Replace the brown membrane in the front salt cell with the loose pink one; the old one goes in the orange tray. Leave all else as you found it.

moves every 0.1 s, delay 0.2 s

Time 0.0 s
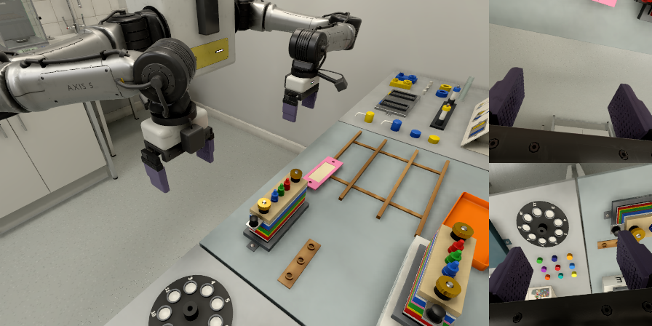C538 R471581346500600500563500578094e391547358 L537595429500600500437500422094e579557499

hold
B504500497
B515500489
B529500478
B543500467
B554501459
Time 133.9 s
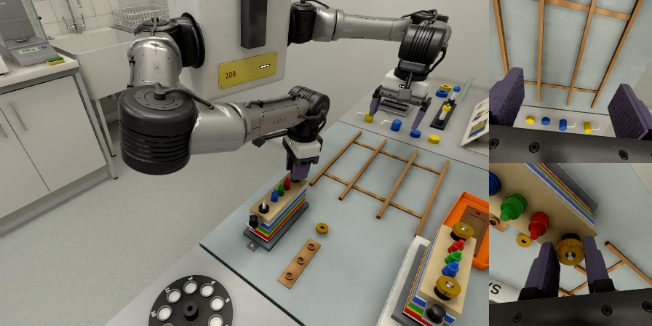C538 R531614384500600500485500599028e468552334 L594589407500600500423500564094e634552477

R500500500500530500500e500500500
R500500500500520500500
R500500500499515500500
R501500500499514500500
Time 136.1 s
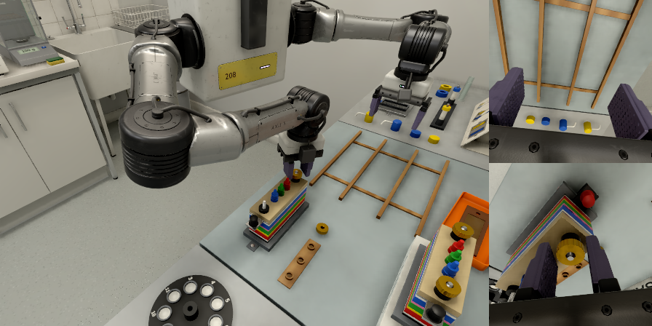C538 R531614384500600500597500525034e466558334 L594589407500600500423500564094e634552477

R501484500500475500500e501484499
R501480499500465500503e500484499
R503483495500457501500e500485499
R506488490500454501505
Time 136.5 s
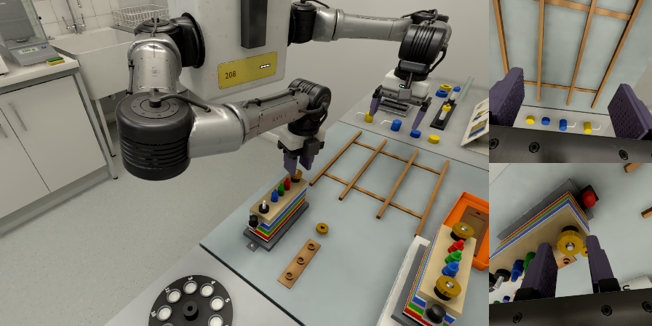C538 R531608384500600500583500556034e467553334 L594589407500600500423500564094e634552478

R511495485500452500500
R515501480500452500500
R518507474500452500500
R520511471500452500504
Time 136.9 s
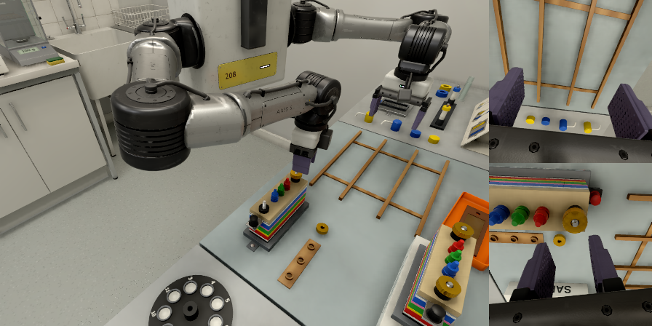C538 R534605379500600500536500593039e467550334 L594589407500600500423500564094e634552478

R520516471500451500500e508504502
R518521474500452500500e508506502
R514525479500455500500e507510502
R509528485500460500500e505514502
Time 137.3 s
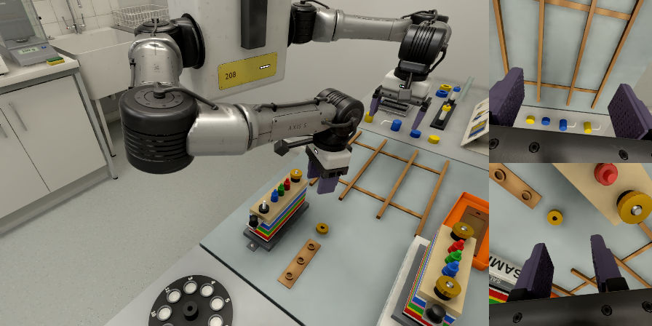C538 R544611366500600500460500592043e470552334 L594589407500600500423500564094e634552477

R505528491500471500500e504515502
R503525496500482500503e504512502
R502520498499491500500
R501514500
